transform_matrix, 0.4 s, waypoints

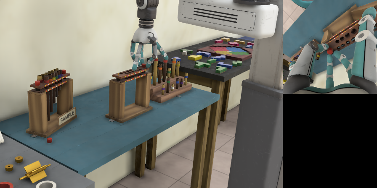R 523 20 814, 1 0 -100, 98 22 0, 23, tips 0 -20 147, 107 -34 135, 12 16 146, -12 16 147, -110 -36 132. Base. Camera -609 1001 1223, 71 -61 -34, -64 -77 5
matrix: -0.222 0.975 0.005 0.523 0.975 0.222 -0.001 0.020 -0.002 0.005 -1.000 0.814; gripper: 0.023; thumb: 0.000 -0.020 0.147; index: 0.107 -0.034 0.135; middle: 0.012 0.016 0.146; ring: -0.012 0.016 0.147; little: -0.110 -0.036 0.132
base: 0.000 0.000 0.000

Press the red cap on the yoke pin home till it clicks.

matrix: -0.222 0.975 0.005 0.528 0.975 0.222 0.000 0.021 -0.001 0.005 -1.000 0.827; gripper: 0.038; thumb: 0.000 -0.029 0.147; index: 0.113 -0.036 0.128; middle: 0.017 0.023 0.146; ring: -0.017 0.023 0.147; little: -0.112 -0.036 0.130
